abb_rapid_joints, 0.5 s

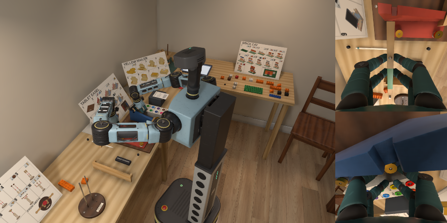R joints 73 17 -92 63 70 -89 55, 543 -148 52, -3 -26 -96, 99 -11 0, 25, tips 18 -21 131, 19 20 131, -19 12 131, -19 -13 131. L joints 97 48 -105 103 90 -78 69, 484 201 162, 4 0 -100, -97 -26 -4, 5, tips 19 9 130, 19 -12 131, -19 -12 130, -19 9 130. Torso joints 713. Base. Camera -407 903 1212, 43 -64 -64, -82 -57 1
T_ROB_R: MoveAbsJ [73.2,17.1,-92.0,63.1,69.7,-89.1,55.2], vmax, fine, tool0;
T_ROB_R: g_MoveTo 25.3;
T_ROB_R: Set_thumb [18.4,-21.4,131.5];
T_ROB_R: Set_index [18.6,20.1,130.9];
T_ROB_R: Set_middle [-18.6,12.1,131.1];
T_ROB_R: Set_ring [-18.6,-12.7,130.9];
T_ROB_L: MoveAbsJ [96.8,48.4,-104.7,102.7,90.2,-78.5,68.9], vmax, fine, tool0;
T_ROB_L: g_MoveTo 4.7;
T_ROB_L: Set_thumb [19.4,9.2,129.9];
T_ROB_L: Set_index [18.6,-11.7,130.8];
T_ROB_L: Set_middle [-18.6,-12.0,130.1];
T_ROB_L: Set_ring [-18.6,9.0,130.0];
Set_torso [712.8];
Set_base [0.0,0.0,0.0];

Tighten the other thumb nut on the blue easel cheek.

T_ROB_R: MoveAbsJ [73.5,18.4,-92.7,65.9,68.7,-87.9,50.4], vmax, fine, tool0;
T_ROB_R: g_MoveTo 24.5;
T_ROB_R: Set_thumb [18.4,-21.1,131.5];
T_ROB_R: Set_index [18.6,20.0,130.3];
T_ROB_R: Set_middle [-18.6,4.3,131.1];
T_ROB_R: Set_ring [-18.6,-3.9,130.9];
T_ROB_L: g_MoveTo 0.0;
T_ROB_L: Set_thumb [18.6,-16.8,113.8];
T_ROB_L: Set_index [16.6,29.3,98.8];
T_ROB_L: Set_middle [-20.6,27.5,99.1];
T_ROB_L: Set_ring [-20.6,-30.0,97.1];
Set_base [0.0,-0.1,0.0];
